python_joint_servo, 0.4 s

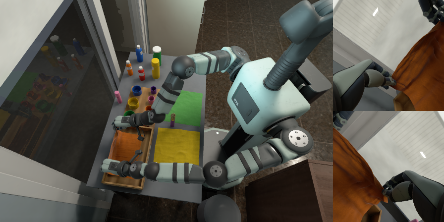R joints 112 -7 24 77 47 24 22, 685 -153 107, 39 -17 -90, 83 -35 43, 0, tips 13 38 103, 17 50 106, 3 46 104, -11 42 102. L joints 82 7 85 37 18 1 -90, 763 18 105, 37 -21 -91, -80 43 -42, 0, tips 12 -34 106, 16 -44 106, 2 -42 107, -10 -38 103. Torso joints 725. Base. Camera 580 293 971, -16 -47 -87, -95 31 1
right.servo_j([1.962, -0.118, 0.416, 1.336, 0.827, 0.413, 0.376])
right.gripper.move(0.000)
right.move_thumb(0.013, 0.038, 0.103)
right.move_index(0.017, 0.050, 0.106)
right.move_middle(0.003, 0.046, 0.104)
right.move_ring(-0.011, 0.042, 0.102)
left.servo_j([1.424, 0.128, 1.488, 0.641, 0.306, 0.018, -1.566])
left.gripper.move(0.000)
left.move_thumb(0.012, -0.034, 0.106)
left.move_index(0.016, -0.044, 0.106)
left.move_middle(0.002, -0.042, 0.107)
left.move_ring(-0.010, -0.038, 0.103)
torso.move(0.725)
base.move(0.000, 0.000, 0.000)

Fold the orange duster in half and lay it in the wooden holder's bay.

right.servo_j([1.961, -0.120, 0.418, 1.340, 0.833, 0.417, 0.382])
right.move_thumb(0.015, 0.052, 0.097)
right.move_index(0.017, 0.036, 0.101)
right.move_middle(0.003, 0.043, 0.102)
right.move_ring(-0.011, 0.043, 0.102)
left.servo_j([1.420, 0.147, 1.489, 0.675, 0.301, 0.034, -1.564])
left.gripper.move(0.001)
left.move_thumb(0.015, -0.061, 0.096)
left.move_index(0.016, -0.028, 0.100)
left.move_middle(0.004, -0.032, 0.102)
